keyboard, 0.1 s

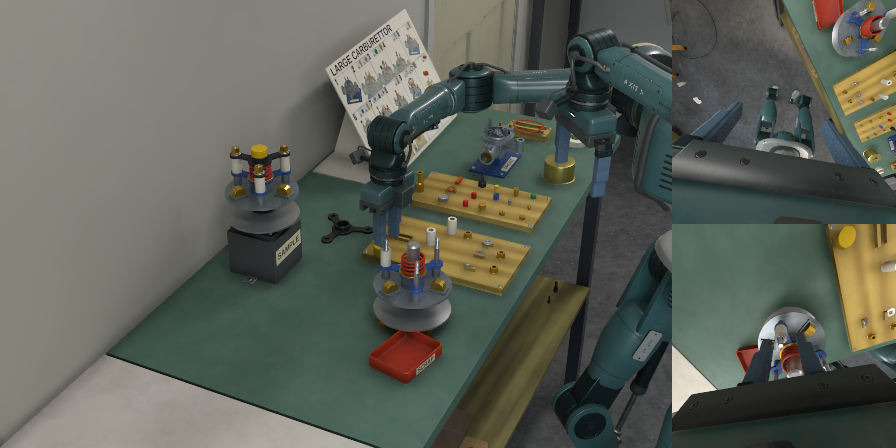R 74 1026 1647, 0 100 0, 61 0 79, 34. L 377 806 1477, 0 100 0, -30 0 96, 110. Base. Camera 1198, -1 52 85, 100 2 0

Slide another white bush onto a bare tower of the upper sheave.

R> d8 r1 w17
